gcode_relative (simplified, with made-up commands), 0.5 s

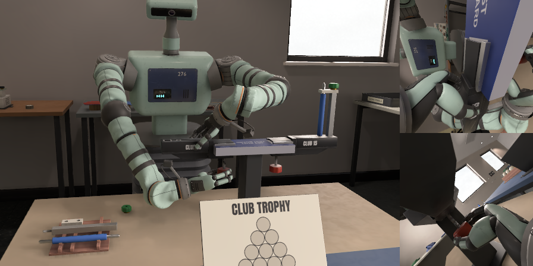R 500 103 133, -57 81 14, 82 55 14, 33, tips 13 17 104, 18 63 105, 3 61 105. L 494 19 221, 0 -67 -75, 100 -1 0, 34, tips 12 -13 105, 17 -59 105, 2 -59 105. Base. Camera 1562 -181 498, -96 19 -22, 19 98 2

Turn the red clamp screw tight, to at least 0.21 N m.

T1 G91 G1 X-2.1 Y-0.8 Z0.5 A0.7 B-0.2 C-23.3 S38.9
T1 M100 (thumb) -0.5 -15.0 2.7
T1 M100 (index) 0.5 12.6 1.5
T1 M100 (middle) -0.2 7.6 1.8
T2 G91 G1 X0.0 Y0.0 Z0.0 A0.0 B0.0 C0.0 S19.2
